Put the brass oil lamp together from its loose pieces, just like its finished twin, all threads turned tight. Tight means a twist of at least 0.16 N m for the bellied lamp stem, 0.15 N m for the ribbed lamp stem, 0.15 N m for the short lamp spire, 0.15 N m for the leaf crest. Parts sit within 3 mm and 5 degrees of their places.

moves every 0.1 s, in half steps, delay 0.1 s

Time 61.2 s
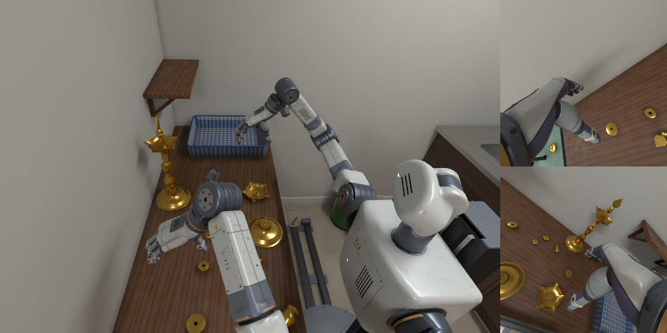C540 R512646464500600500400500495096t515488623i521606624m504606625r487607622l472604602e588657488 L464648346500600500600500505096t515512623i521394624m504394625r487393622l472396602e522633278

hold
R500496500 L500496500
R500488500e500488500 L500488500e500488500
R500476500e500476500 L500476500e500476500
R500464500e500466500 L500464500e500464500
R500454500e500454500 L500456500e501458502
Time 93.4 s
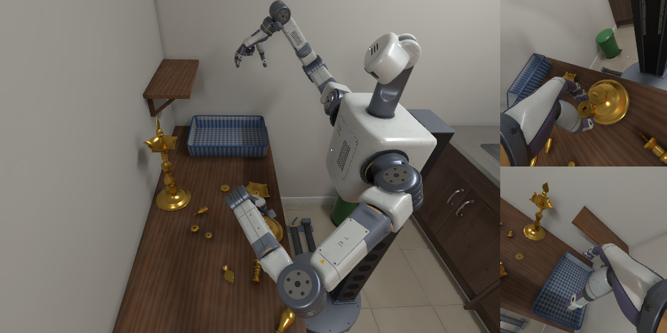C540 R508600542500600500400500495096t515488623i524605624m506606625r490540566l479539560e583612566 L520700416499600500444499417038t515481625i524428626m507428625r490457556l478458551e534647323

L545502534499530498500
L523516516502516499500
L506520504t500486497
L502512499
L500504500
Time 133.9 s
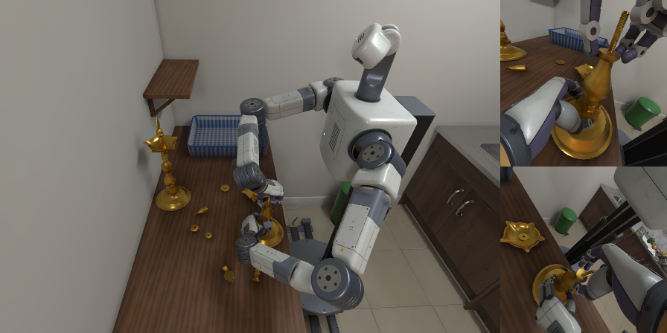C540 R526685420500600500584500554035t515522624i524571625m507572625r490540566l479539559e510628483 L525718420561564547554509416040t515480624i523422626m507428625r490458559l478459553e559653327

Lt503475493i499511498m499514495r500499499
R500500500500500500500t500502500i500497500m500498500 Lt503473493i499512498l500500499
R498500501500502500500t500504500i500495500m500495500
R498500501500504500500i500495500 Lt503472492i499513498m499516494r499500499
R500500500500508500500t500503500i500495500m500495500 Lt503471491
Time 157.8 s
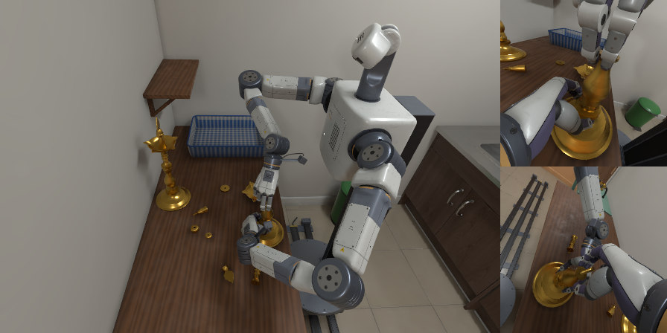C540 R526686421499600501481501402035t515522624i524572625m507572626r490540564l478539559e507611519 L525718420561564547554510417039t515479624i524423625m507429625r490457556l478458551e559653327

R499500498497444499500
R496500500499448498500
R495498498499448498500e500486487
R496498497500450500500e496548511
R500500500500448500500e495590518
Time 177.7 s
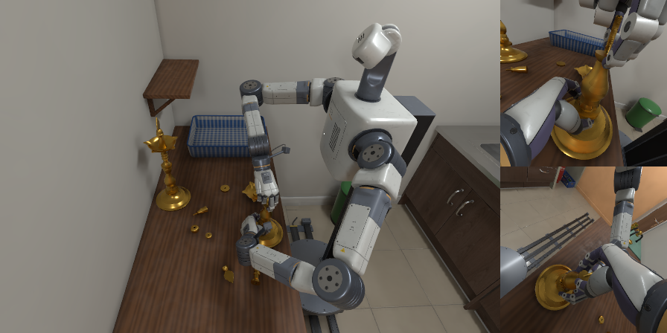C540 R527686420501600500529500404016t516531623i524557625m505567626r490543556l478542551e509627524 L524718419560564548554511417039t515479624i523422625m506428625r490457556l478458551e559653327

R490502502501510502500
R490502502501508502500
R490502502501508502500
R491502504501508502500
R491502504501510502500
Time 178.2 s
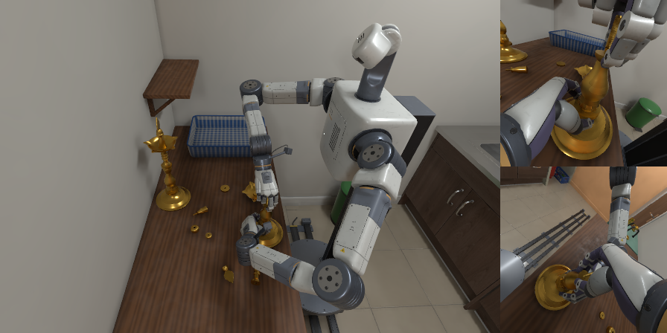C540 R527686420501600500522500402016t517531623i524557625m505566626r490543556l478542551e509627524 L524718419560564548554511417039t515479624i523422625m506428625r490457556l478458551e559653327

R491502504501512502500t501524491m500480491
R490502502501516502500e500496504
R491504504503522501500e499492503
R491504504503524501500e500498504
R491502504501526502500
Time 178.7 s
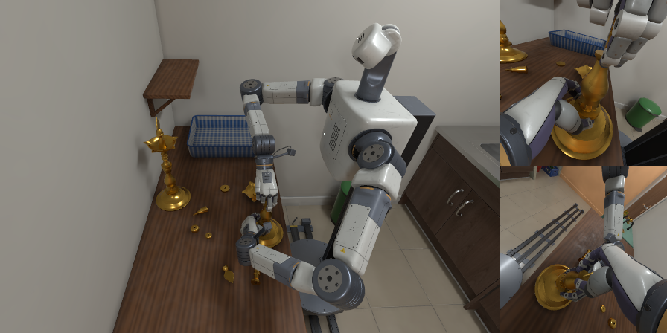C540 R527686420501600500508500400016t517531623i524557625m506567626r490543556l478542551e509626524 L524718419560564548554511417039t515479624i523422625m506428625r490457556l478458551e559653327

R489502505501526502500t500524491
R489502505501526502500
R489504505501526502500
R491504504502526504500
R491504504504526503500
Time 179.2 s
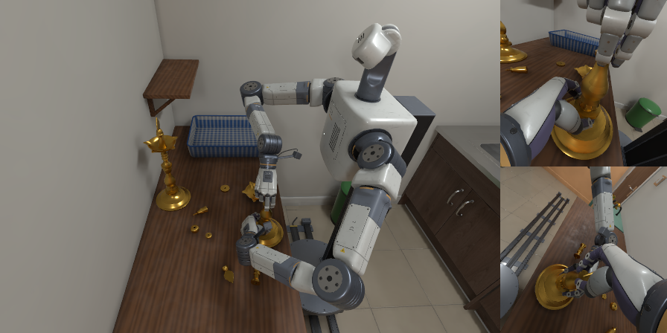C540 R527686420501600499489499401016t516531623i524557625m506567626r490543556l478542551e510629525 L524718419560564548554511417039t515479624i523422625m506428625r490457556l478458551e559653327

R489504505503526501500
R490504507503524501500
R490504507501522502500
R492504506501514502500
Lt502471492m499517494
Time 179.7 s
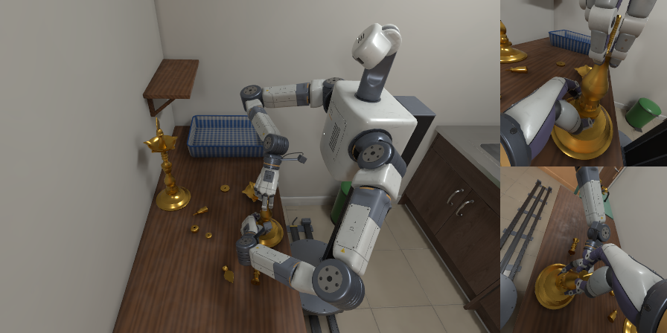C540 R527686420501600499469500405016t516531623i524557625m506567626r490543556l478542551e510633524 L524718419560564548554511417039t516479624i523422625m506428625r490457556l478458551e559653327

hold
R490504507
R490504507503504501500
R490504507503514501500
R492504506503522501500
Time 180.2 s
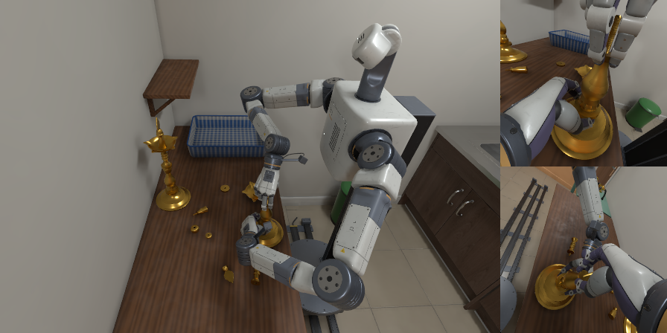C540 R527686420501600499466500406016t516531623i524557625m506567626r490543556l478542551e510634523 L524718419560564548554511417039t516479624i523422625m506428625r490457556l478458551e559653327

R492504506504524503500t499524491i498489496
R490504507502526504500
R490504507501526502500
R491504509503526501500e500508487
R493504508503526501500e499506485
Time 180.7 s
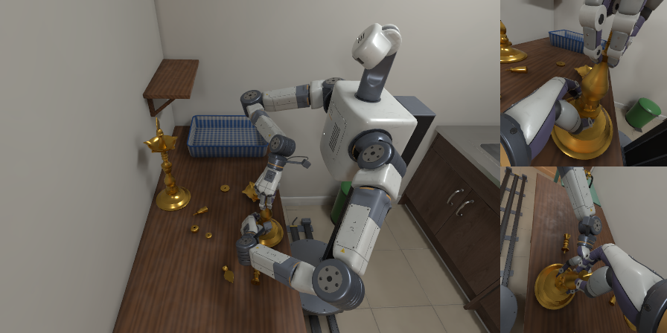C540 R527686420501600499447500415016t516531624i524557625m507567626r490543556l478542551e511638520 L525718419561564548554511417039t516479624i523421625m506428625r490457556l478458551e559653327

R492506506503526501500e499508485 Lt501471492i499517497
R493506508503526501500
R493504508503526501500
R494504510503526501500
R494506510503526501500
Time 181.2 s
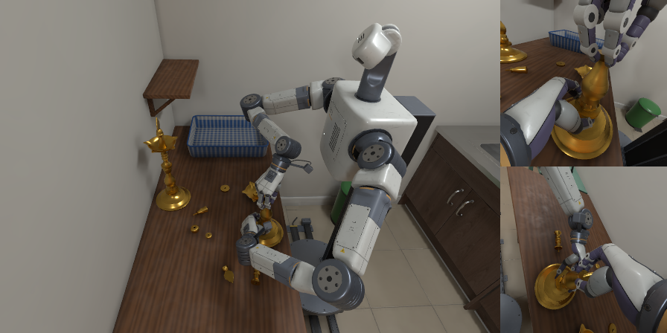C540 R526686419501600499430500429016t516531624i524557625m507567626r490543556l478542551e511641515 L525718419561564548554511417039t516478624i523421625m506428625r490457556l478458551e559653327

R493504508504526503500 Lt500472492
R493504508504526503500
R494506510503526501500
R494506510503526501500
R494504510503526501500
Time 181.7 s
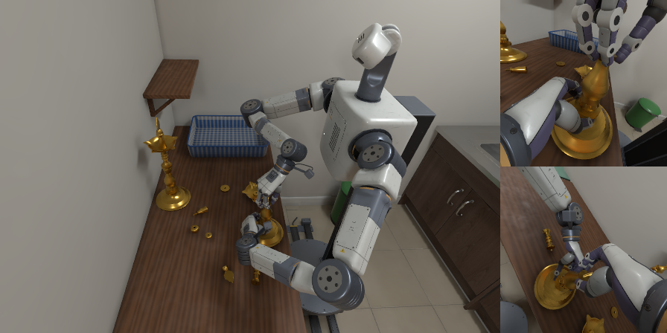C540 R526686419500600499416500446016t516530624i524557625m507567626r490543556l478542551e512644509 L525718419561564548554511417039t516478624i523421625m506428625r490457556l478458551e559653327

R494506510503524501500e501504479
R494506510504524500500
R495506509504526500500
R496506511503526501500
R496506511503526501500
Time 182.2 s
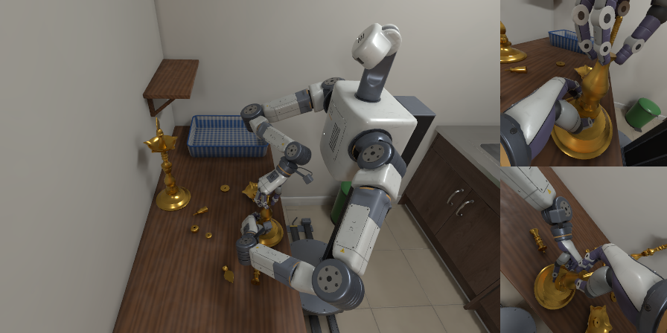C540 R526686419500600499406500465016t516530624i524557625m507567626r490543556l478542551e512646503 L525718419561564548554511417039t516478624i523421625m506428625r490457556l478458551e559653327

R496504511503526501500
R498504510504522500500 Lt499472492
R496506511504514500500
hold
hold
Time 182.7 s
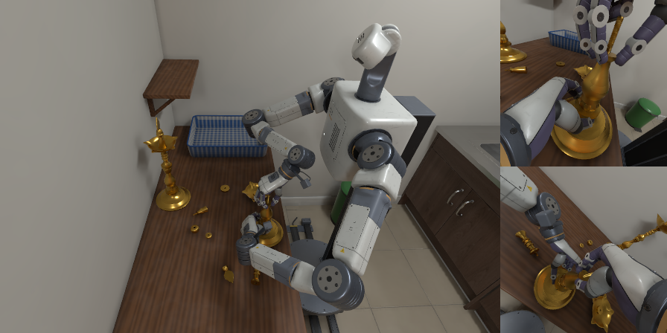C540 R526686419500600500402500480017t516530624i524557625m507567626r490543556l478542551e514649499 L525718419561564548554511417039t515478624i523421625m506428625r490457556l478458551e559653327

R499504512502512499500e497488493
R499504512502526499500e492478479
R498506510503544501500e490466460
R498506510504562500500e484432439
R498506510504576500500i497490496m499479490e484398424
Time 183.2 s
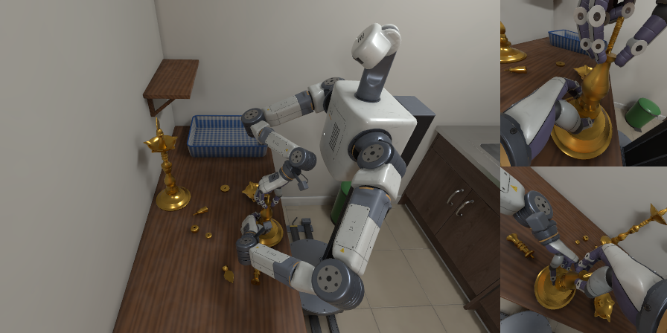C540 R526686419500600499400500503016t516530624i524557625m507567626r490543556l478542551e512641491 L525718420561564548554511417039t515478624i524421625m506428625r490457556l478458551e559653327

R499504512504580500500e493400424
R501504513504556500500e500444453
hold
hold
hold
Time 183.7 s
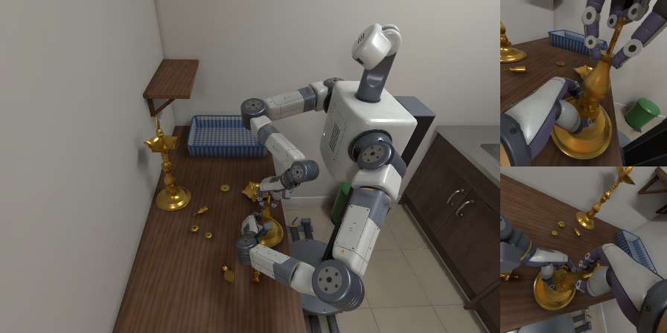C540 R525686419500600499411500546017t516530624i524557625m508566626r490543556l478542551e511627480 L525718419561563548554511416039t515479624i524421625m507428625r490457556l478458551e559653327

R499500503500500500500
hold
hold
hold
hold
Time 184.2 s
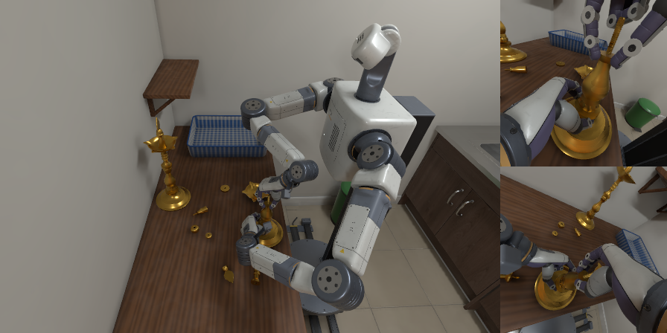C540 R525686419500600498411501546017t516529624i524556625m508566626r490543556l478542551e511627480 L525718419561563548554511417039t515479624i524421625m507428625r490457556l478458551e559653327

R501500502500500500500
Rt499526490i498491496
hold
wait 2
R506500513504496500500t499515496i499495499m498489496
R506502517506490499500t500501500i500499500m500499500e498506510
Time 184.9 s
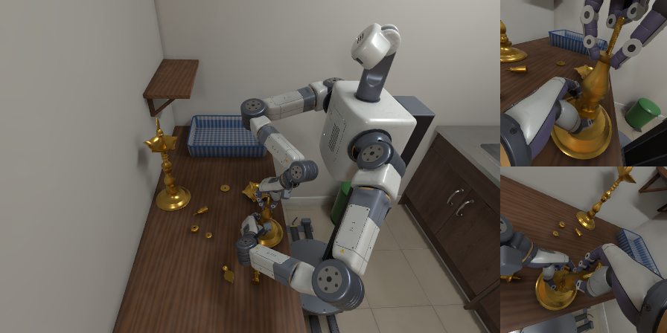C540 R525686418500600498411501546017t516530624i524556625m508566626r490543556l478542551e511627480 L525718419561563548554511417039t514479624i524422625m507428625r490457556l478458551e559653327

R506504517506472499500t500498500i500502500m500502500e497516521
R506504513504450498500t499497500i500504500m501504500e494522538
R502504510502424499500t497492499i500511499m500508499r500499502l500499501e491534566
R502502508500402500500t496493500i499511499m499506500r500498504l500498503e488520587
R501500506500390500500i498510499m499502500r500496505l501498506e483484601
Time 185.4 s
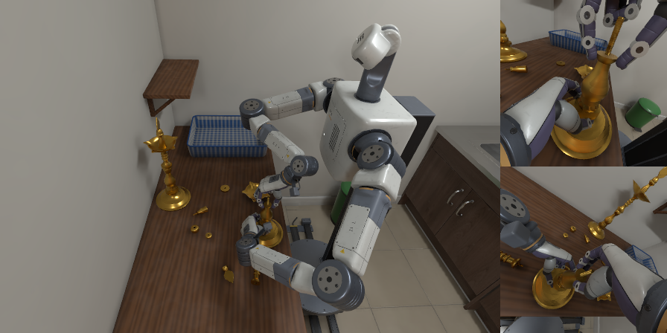C540 R525687420501600500400501506032t516523624i525567625m508572626r490543557l478542552e509632493 L525718419561564548554511417039t514479624i524422625m507428625r490457556l478458551e560653327

R501500502500388500500t499500501i498506500m499499500r500498506l500499504
R500500500500388500500t500502500i499500500r500500504l500500502e490444600
R501500502498388501500r500501503l500500502
R499498503497388499500r500500502e502438583
R501500502499392498500r500500502
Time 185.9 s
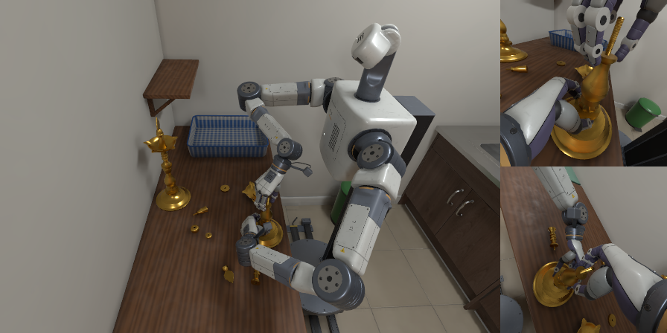C540 R526687421500600501440501420037t515521624i524573625m507572626r490541564l478540557e507619517 L524718419561564548554511417039t513479624i524422625m506428625r490457556l478458551e560653327

R498498501497410499500i500499500r500500502l501500501e503426521 Lt502470491i499515497
R500498500497430499500m500499499
R500498500497442499500l500500501
R500498500498446501500l500499501
R496498502498448501500m499498499e500492496
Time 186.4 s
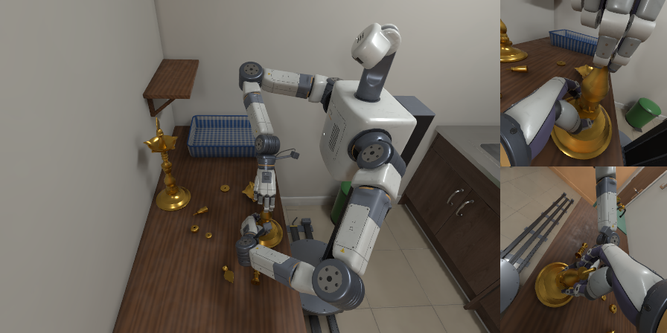C540 R526687421500600501506501400036t515522624i524572625m507573625r490541566l478540559e507602516 L524718419561564548554511417039t513479624i524422625m506428625r490457556l478458551e559653327

R498500501500450500500e497552512
R501500502499448498500e496592520
R501500502499446498500m500499500e500598509
R501500502500430500500e504606489 Lt503470491
R501502502500408500500
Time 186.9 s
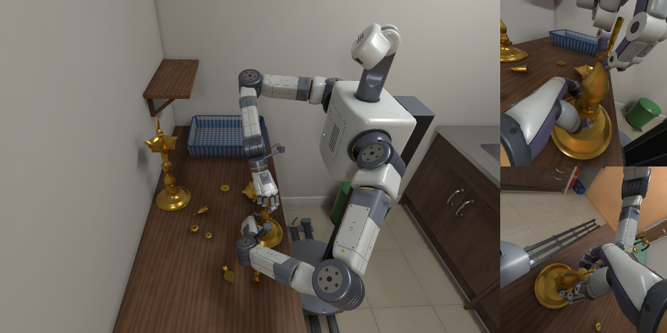C540 R525687421500600501551500414035t515522624i524572625m506572625r490541566l478539559e507622518 L524718419561564548554511417039t513479624i524422625m506428625r490457556l478458551e560653327

R500500500500394500500
R497500499500388500500m501500500
R500500500500388500500e502504400
R500500500500388500500e509508396
R500500500500390500500
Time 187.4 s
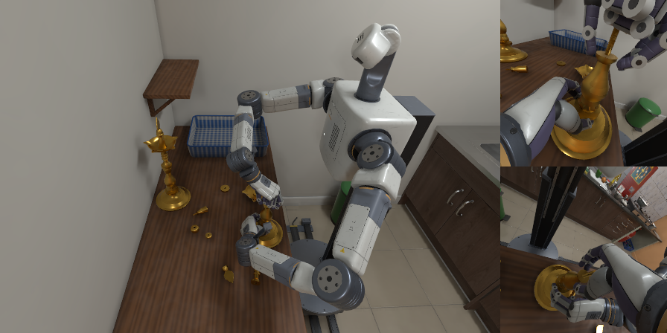C540 R526687421501600500600499492035t515522624i524572625m507571625r490541566l478539559e508630496 L524718419561564548554511417039t513479624i524422625m506428625r490457556l478458551e560653327

R500502500501390502500
R498502501501420502500 Lt504470491
R498500501501462502500
Rt500501500
hold
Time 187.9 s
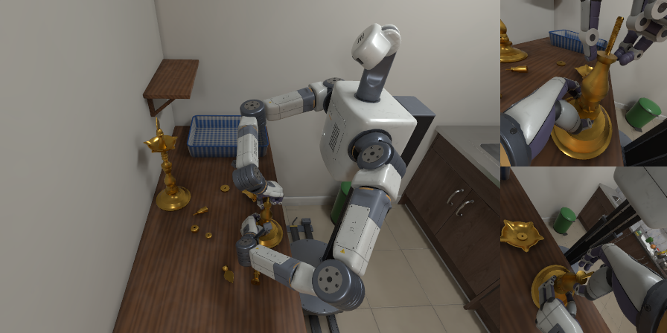C540 R526687420501600500584499554036t515521624i524572625m507571625r490541566l478539559e510629483 L524718419561564548554511417039t514479624i524422625m506428625r490457556l478458551e560653327

Rt500502500i500499500m500498500
R500500500501502502500t500505500i500496500m500496500
R500500500501504502500
R499500503500508500500t500499500i500496500m500496500
R499500503500512500500t500499500i500496501m500496501
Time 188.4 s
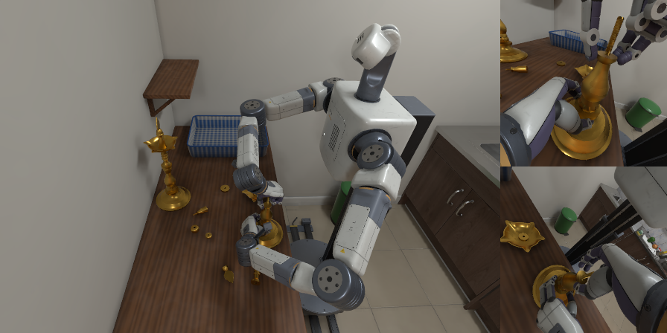C540 R526687420500600501585500553030t515523625i524569625m507568625r490541566l478539559e510629483 L524718419561564548554511417039t514480624i524422625m506428625r490457556l478458551e560653327

R501500502500526500500m500496501
R501500502500542500500i500495500m500495500
R499500503500568500500i500493500m500499500e490510553
R498500501500592500500i500493499 Lt505470491
R498500501498606501500i500494500
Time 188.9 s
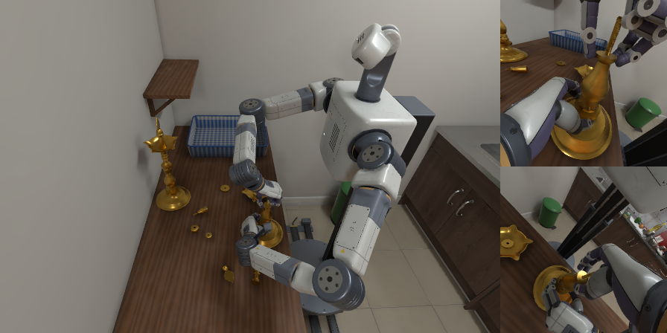C540 R526687421500600501599500516027t515522625i524561626m507565626r490541566l478539559e509632494 L525718419560564548554511417039t514480624i524422625m506428625r490457556l478458551e560653327

R498500501498610501500t500503500i500498500m499497499e496508604
R497500499500608500500t501515497i499493498m499490496r500500499l501500499
R495500498500608500500t502525493i497488495m499485494r500500497l501500497
R495498498498588501500t503528490i497486494m499481492e503482572
R498500501500500500500t503523491r500500497 L498500501500500500500
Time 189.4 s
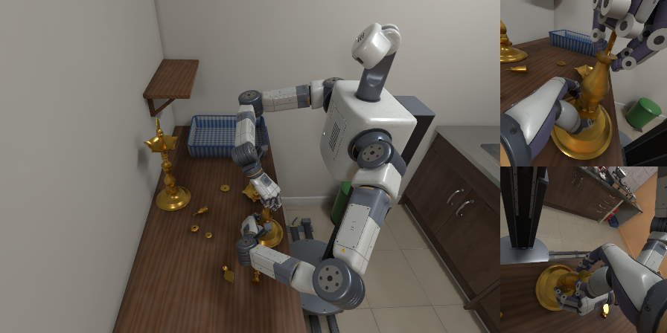C540 R526687421501600502570500429017t515530623i524557625m507567626r490540564l479539557e509632517 L524718419560564548554511417039t514480624i524422625m506428625r490457556l478458551e559653327

Rt504524491i497486494m498479491r500500497l501501497
hold
Rm499481492r500500497 L499500498
R497498499t501524491r500500497l500500498
hold
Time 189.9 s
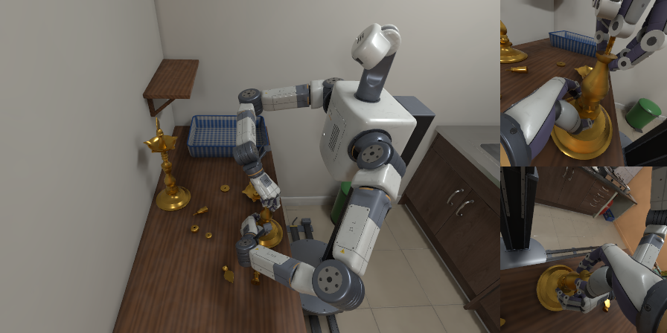C540 R527688421501600502576501435014t516531623i523555625m506565626r490540560l479540554e508632514 L524718419560564548554512417039t514480624i524422625m506428625r490457556l478458551e560653327

R495498498500506500500r500501497l500500498
R492496497500514500500
R492494497498520501500
R492494497499524503500t501524491i498488495r499501499l500501499
R495496498499524503500
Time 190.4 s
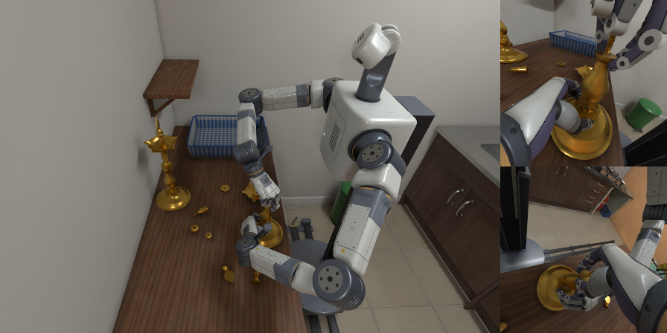C540 R526687421502600502569501427014t515531623i523555624m507565627r491541557l479540552e508632516 L524718419560564548554512417039t514480624i524422625m506428625r490457556l478458551e560653327

R495496498499524503500
R493496499498524501500i497490496m498480490r500502499l500501500
R492496497498524501500
R492496497499524503500
R493496499499524503500
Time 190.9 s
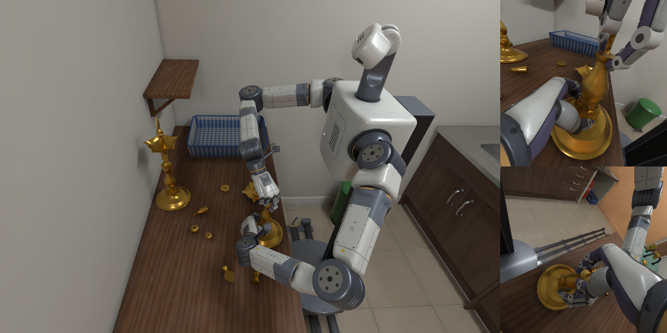C540 R527687421502600502552501415013t514531623i524552624m505565627r490543556l478542551e509630520 L524718419560564548554512417039t514480624i524422625m506428625r490457556l478458551e560653327

R493496499499524503500
R493496499499524503500t503525491i497491497m500477490
R491496500499524503500
R491498500499526503500
R491498500501526502500
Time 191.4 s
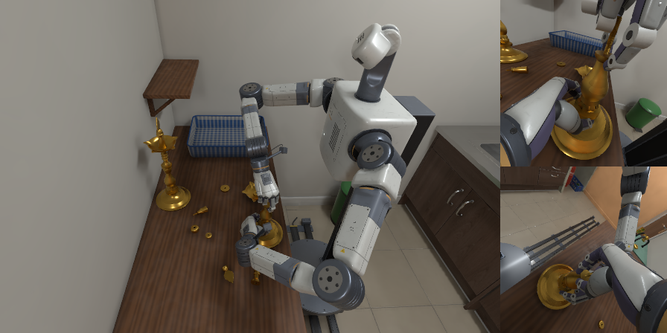C540 R527687421501600502533501406012t514532623i523552625m506566627r490543556l478542551e509629523 L524718419560564548554512417039t515479624i524422625m506428625r490457556l478458551e560653327

R491498500501524502500
R489498501499524503500m499476488
R489498501499524503500
R489498501499520503500t504526490i498490496m497475488
R490496498499514503500m493477489
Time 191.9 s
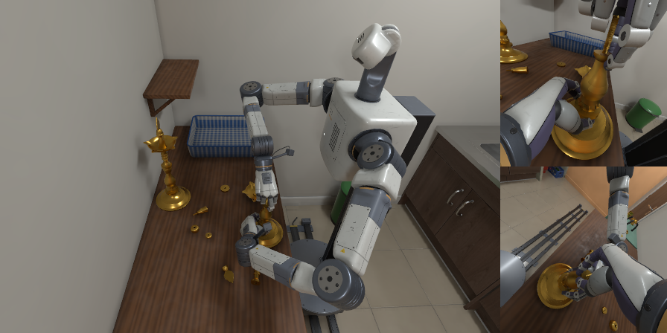C540 R527688421502600502513502401003t516536622i522547623m511562626r490543556l478542551e509629524 L524718419560564548554512417039t516479624i524422625m506428625r490457556l478458551e560653327

R488496499501510502500t501520492i498491496m495478489
R487496501502510504500t501520491m500481492
R489496501502510504500t501522491i498489496m496482492
R489496501500508504500
R487496501500512504500
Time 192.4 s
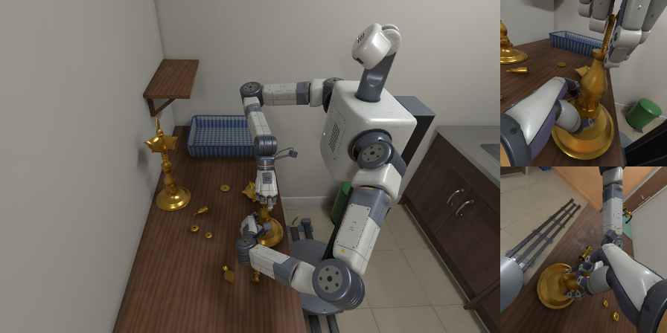C540 R527687420502600502504501400000t518539622i523547624m507560627r490543556l478542551e509630524 L524717419560564548554512417039t517479624i524421625m506428625r490457556l478458551e559653327

R486498504502518504500t501522490m500479490
R488498503502522504500e500498500
R488498503502524504500 Lt501471491i499517497m499518493
R488498503502522504500t499523489i493489495m496480490
R488498503502516504500
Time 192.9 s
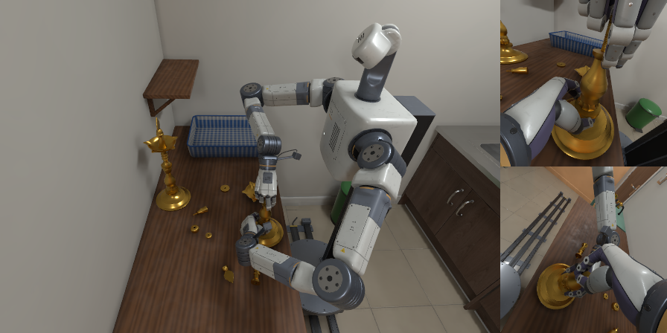C540 R527687420503600501488501401000t519540623i526547624m510558627r490543556l478542551e510631524 L524717419560564548554512417039t517479624i524421625m506428625r490457556l478458551e559653327

R488498503502510504500i495487494
R486498504503508505500i499484493m501478489 Lt500472492
R487498506504510505500
R488498508504510505500
hold
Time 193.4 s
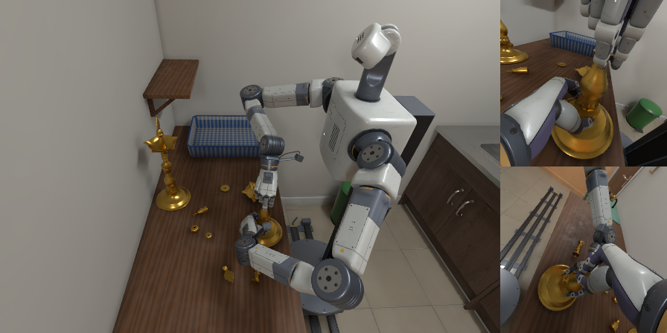C540 R527687420504600500479501402000t518541622i522549625m504559628r490543556l478542551e510633524 L524718419560564548554512417039t516478624i524420625m506427625r490457556l478458551e559653328

R487498506503504507500
hold
Lt499472492
R498500501500500500500
hold
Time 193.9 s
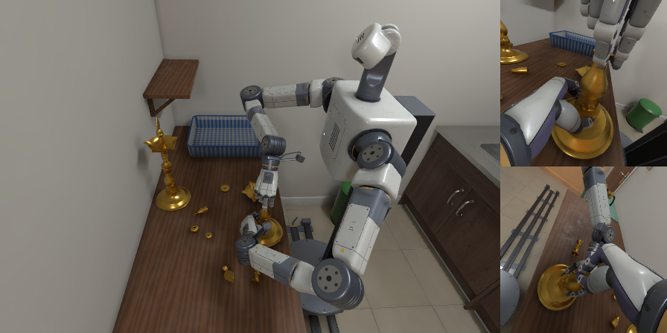C540 R527687419503600500478501403000t518540622i522549625m504559628r490543556l478542551e510634524 L524718419560564548554512417039t516478624i524420625m506427625r490457556l478458551e559653328

hold
Rt501523489i497485493
R492498506
Rt501520491i497487494m501481490r500500501
Rt499506497i500502500m502493494r500498504l500500502
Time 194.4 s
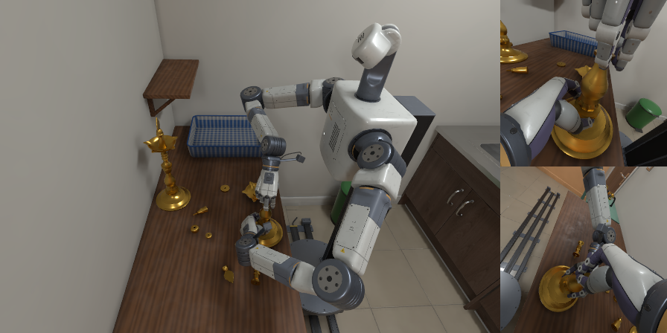C540 R528687419504600499478500402000t518541622i524548625m506557627r490543556l478542551e510634524 L524718419560564548554512417039t516478624i524421625m506427625r490457556l478458551e559653327

Rt497488501i500517501m501508497r500497508l501497505
Rt496480502i500522502m497514500r500498505l501498507
Rt496477503i501518501m498514499r500499504
Rt496483501i499512500m498508498r500500502l500500504
Rt499496500r500500502l500500502
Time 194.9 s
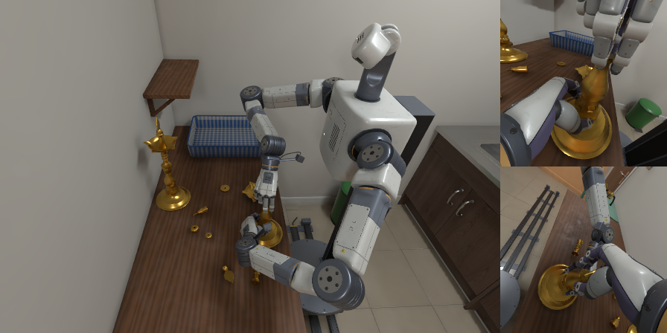C540 R527687420503600500477501403037t515519625i525570626m506573625r490540563l479539558e510633524 L524718419560564548554512417039t514479624i524422625m506428625r490457556l478458551e560653327

Rt500502500i499502499m500500499r500500502
Rt501504500m501498500r500500502
Rm501497500
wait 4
R498500501
R494498505502498504500
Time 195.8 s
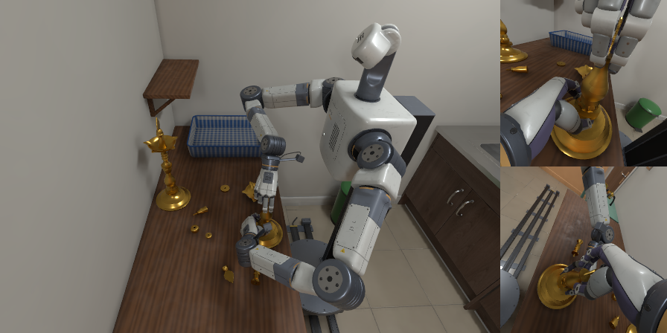C540 R527687420503600500478501403036t515522624i524572625m506572625r490540566l479539559e510633524 L524718419560564548554512417039t514479624i524422625m506428625r490457556l478458551e560653327

R490498507503492505500 Lt503470491m499518494
R494500505502486504500
R497500504502472499500m500499500
R501500502501452497500m500498501
R501500502499436498500e491458491
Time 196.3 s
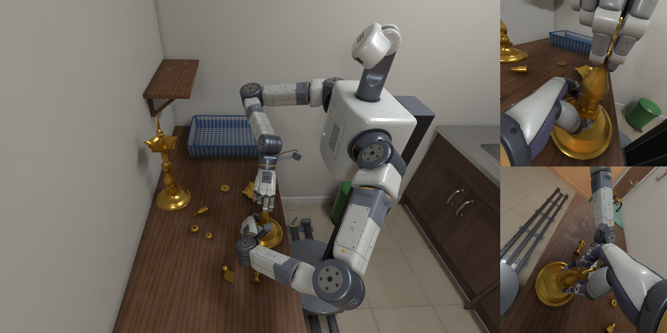C540 R526687421501600503499503400036t515522624i524572626m506573625r490540566l479539559e509629524 L524718418560564548554512417039t514479624i524422625m506428625r490457556l478458551e560653327

R500500500497428499500
R498498501497422499500e496504478
R500498500499412498500m500497499e504556465
R501500502499402498500
R503502501498394496500
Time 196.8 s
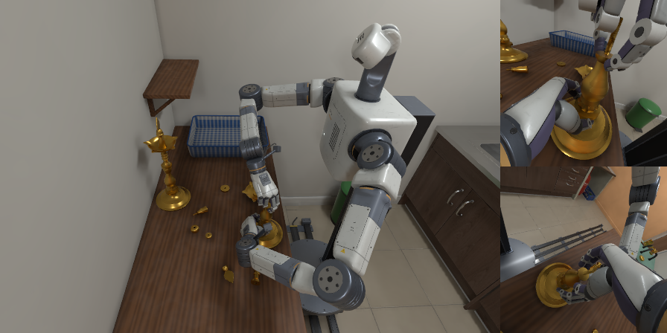C540 R526687421500600502567501426035t515522624i524572625m506572626r490540566l479539559e509633516 L524718418560564548554512417039t514480624i524422625m506428625r490457556l478458551e560653327

R500500500498394496500m500499499 Lt504470491m499517494
R500500500499392498500m500499499
R500500500499392498500m500501500
R500500500499392498500e508482404
R501500502500394500500
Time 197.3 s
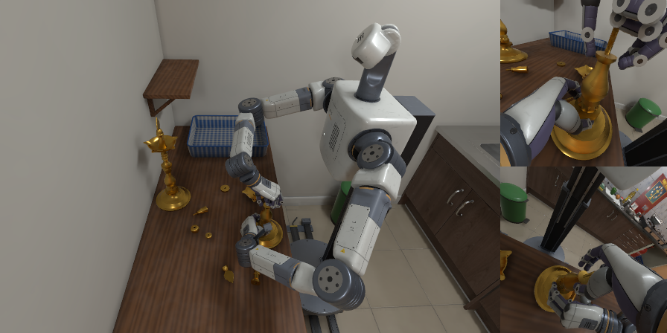C540 R526687420502600501599498513035t515522624i524572625m506571625r490540566l479539559e509633492 L524718418560564548554512417039t514480624i524422625m506429625r490457556l478458551e560653327

R498500501500426500500m500501500
R498500501500464500500
hold
hold
Lt505469491i498515497
